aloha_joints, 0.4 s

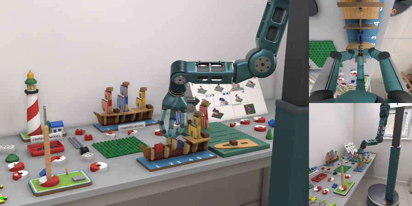R joints -69 6 83 -36 -83 -86, 261 322 863, -2 14 -99, -94 33 7, 13, tips 0 -15 152, 12 7 152, -13 7 152. Torso joints 836. Base. Camera -1066 794 1342, 92 -29 -25, -29 -96 1
[-1.205, 0.113, 1.445, -0.632, -1.446, -1.507, 0.09, 0.000, -0.015, 0.152, 0.012, 0.007, 0.152, -0.013, 0.007, 0.152, 0.836, 0.000, 0.000, 0.000]

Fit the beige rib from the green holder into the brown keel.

[-1.205, 0.118, 1.393, -0.636, -1.409, -1.479, 0.09, 0.000, -0.016, 0.152, 0.013, 0.008, 0.152, -0.013, 0.007, 0.152, 0.835, 0.000, 0.000, 0.000]
